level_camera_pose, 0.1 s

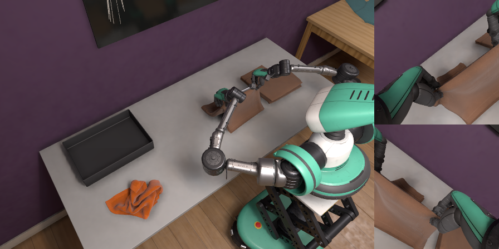R 365 1103 1084, -11 99 -4, -66 -4 75, 4, tips 16 30 124, 22 50 125, 5 50 127, -13 47 122, -27 88 110. L 194 1105 964, 7 99 9, 48 4 -87, 0, tips 16 -34 125, 22 -50 126, 2 -49 126, -13 -48 122, -28 -49 109. Base. Camera 1279, 0 80 60, 100 0 0
R591776521489599496434496575004t500500500i500500500m500500500r500500500l500500500 L549776491507599509548504413000t500500500i500500500m500500500r500500500l500500500 B500500500

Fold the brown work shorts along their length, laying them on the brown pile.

R592770521488599497434495575000t505544478i496475486m500485491 L548770491506599509548505413000t505455475i496527486m504512493l500499500
